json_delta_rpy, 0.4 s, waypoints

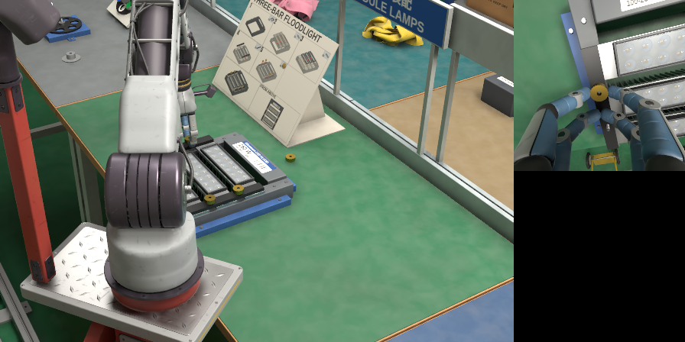R 818 258 74, -1 0 -100, -73 -68 1, 22, tips 18 -19 147, 18 19 147, -18 9 143, -18 -6 143. Base. Camera -666 -590 1128, 76 33 -56, 40 -92 0

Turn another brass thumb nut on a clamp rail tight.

{"arm": {"position": {"x": -5.9, "y": -15.1, "z": 2.0}, "rotation": {"roll": 0.5, "pitch": -0.1, "yaw": 52.6}, "grip": 0.26, "thumb": {"thumb_x": 0.0, "thumb_y": -6.5, "thumb_z": -0.6}, "index": {"index_x": 0.0, "index_y": 5.4, "index_z": -1.3}, "middle": {"middle_x": 0.0, "middle_y": 10.5, "middle_z": 1.4}, "ring": {"ring_x": 0.0, "ring_y": -12.5, "ring_z": 1.6}}}
